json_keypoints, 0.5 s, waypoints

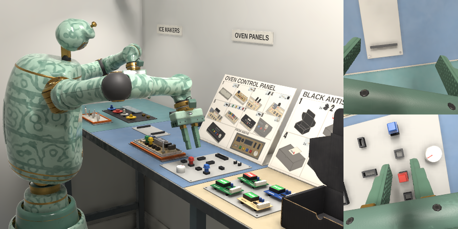R 549 -383 87, 16 -37 -92, -92 -38 0, 28. L 405 191 152, 3 -41 -91, -100 -7 0, 110. Base. Camera 228 -1875 556, 16 96 -23, 99 -16 0
{"right": {"points": [530.5, -338.7, 196.8, 571.2, -373.4, 86.8, 527.1, -391.7, 86.6]}, "left": {"points": [401.0, 241.2, 261.2, 340.1, 186.8, 151.9, 469.5, 196.0, 152.2]}, "base": [0.0, 0.0, 0.000]}

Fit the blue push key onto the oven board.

{"right": {"points": [564.1, -402.4, 178.8, 605.4, -437.7, 69.2, 561.3, -456.0, 68.9]}, "left": {"points": [401.0, 241.0, 261.2, 340.2, 186.8, 151.8, 469.6, 196.0, 152.2]}, "base": [0.0, -0.2, 0.000]}
